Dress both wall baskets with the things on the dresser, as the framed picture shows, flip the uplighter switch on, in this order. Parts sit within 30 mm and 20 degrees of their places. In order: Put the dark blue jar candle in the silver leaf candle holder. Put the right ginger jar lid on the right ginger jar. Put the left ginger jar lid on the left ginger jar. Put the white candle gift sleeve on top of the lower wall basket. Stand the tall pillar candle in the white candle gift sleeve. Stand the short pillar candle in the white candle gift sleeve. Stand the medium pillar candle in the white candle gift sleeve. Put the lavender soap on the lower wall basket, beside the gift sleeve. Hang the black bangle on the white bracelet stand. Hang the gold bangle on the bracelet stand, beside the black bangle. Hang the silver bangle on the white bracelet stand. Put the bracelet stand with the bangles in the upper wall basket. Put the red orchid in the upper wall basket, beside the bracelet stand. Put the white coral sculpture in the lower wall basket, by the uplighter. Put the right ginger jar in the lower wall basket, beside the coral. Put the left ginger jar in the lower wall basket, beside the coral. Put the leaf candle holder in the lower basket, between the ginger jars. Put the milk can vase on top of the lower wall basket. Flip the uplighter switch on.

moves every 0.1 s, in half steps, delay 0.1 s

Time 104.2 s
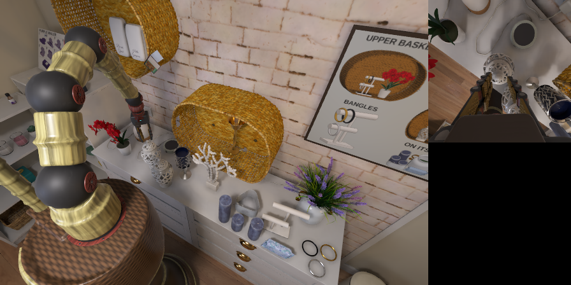C544 R399708474500600501598500519038e402553412

R561476442500512500540
R577480430498516499540
R580478424498518499540
R583476423500518500540
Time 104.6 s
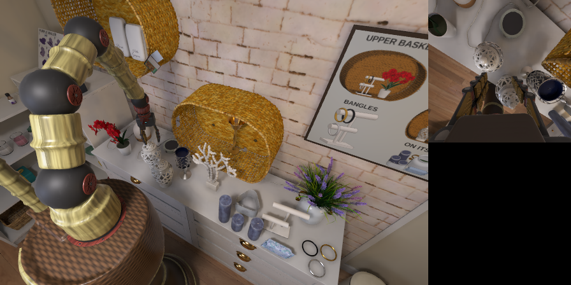C544 R412703463500600501599500510064e409545406

R583478421500518500540
R585482423498520499540
R587488424498522499540
R590492427499524498537
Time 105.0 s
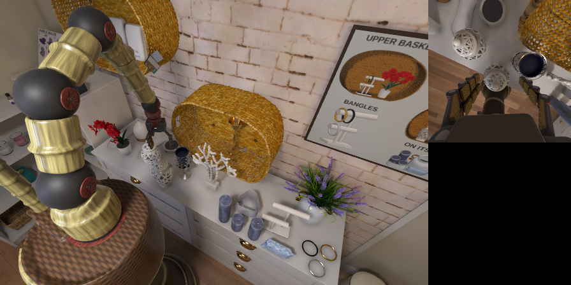C544 R429700447499600501600501496100e419538397

R592496429499526498500
R593502430498526499500
R595506430498526499500
R596510435499528498500
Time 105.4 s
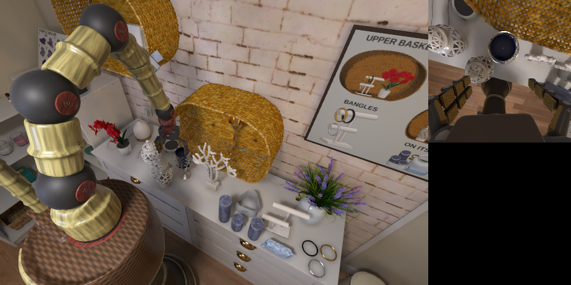C544 R449700433499600501598501478132e431535390

R596514437499528498500
R595518439499528498500
R597520439499528498500
R597522439501526498500
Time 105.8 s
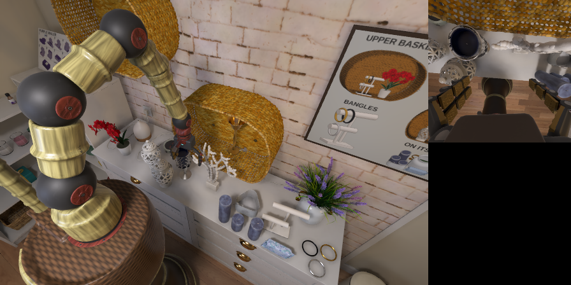C544 R468703421500600500591500459132e444537385

R597522439500526500500
R599520442499526498500
R599520442499526498500
R597522441499526498500
